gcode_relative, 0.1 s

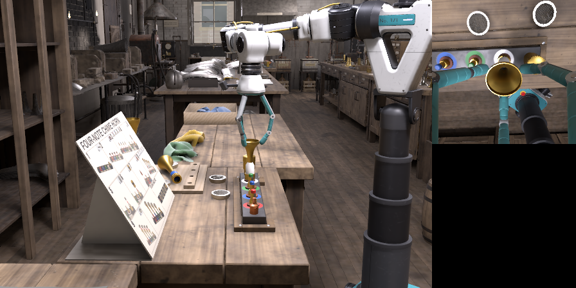R 454 -270 163, 0 0 -100, -99 -14 0, 54, tips 0 -33 200, 29 17 199, -29 17 199. Base. Camera 1577 625 471, -72 -66 -22, -68 74 -1

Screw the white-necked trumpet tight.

G91 G1 X0.0 Y0.0 Z0.0 A0.0 B0.0 C0.0 S35.9
M100 (thumb) 0.0 14.5 -2.2
M100 (index) -12.2 -7.5 -3.7
M100 (middle) 11.8 -7.2 -3.8
